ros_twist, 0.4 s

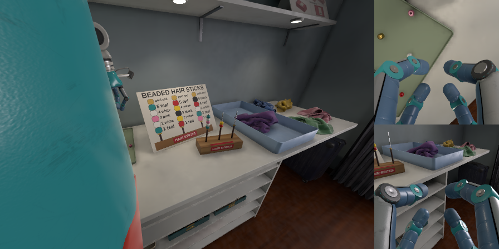R 318 -30 147, 85 53 0, 38 -61 -70, 30, tips 0 -22 123, 22 0 123, 0 21 123, -22 0 123. L 128 582 245, 1 1 -100, 92 -39 1, 26, tips 0 20 123, 20 0 123, 0 -20 123, -20 0 123. Base. Head 58 28. Camera 122 77 406, 47 75 -47, 85 -53 0

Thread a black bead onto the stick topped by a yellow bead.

right_twist: {linear: {x: 0.000, y: 0.000, z: 0.000}, angular: {x: 0.00, y: 0.00, z: 0.00}}
right_gripper: {position: 0.029}
right_thumb: {thumb_x: 0.000, thumb_y: 0.000, thumb_z: 0.000}
right_index: {index_x: 0.000, index_y: 0.000, index_z: 0.000}
right_middle: {middle_x: 0.000, middle_y: 0.000, middle_z: 0.000}
right_ring: {ring_x: 0.000, ring_y: 0.000, ring_z: 0.000}
left_twist: {linear: {x: -0.005, y: 0.228, z: 0.001}, angular: {x: -0.02, y: 0.00, z: -0.24}}
left_gripper: {position: 0.026}
left_thumb: {thumb_x: 0.000, thumb_y: 0.000, thumb_z: 0.000}
left_index: {index_x: 0.000, index_y: 0.000, index_z: 0.000}
left_middle: {middle_x: 0.000, middle_y: 0.000, middle_z: 0.000}
left_ring: {ring_x: 0.000, ring_y: 0.000, ring_z: 0.000}
cmd_vel: {linear: {x: 0.000, y: 0.000}, angular: {z: 0.000}}
head: {pan: 0.00, tilt: 0.00}
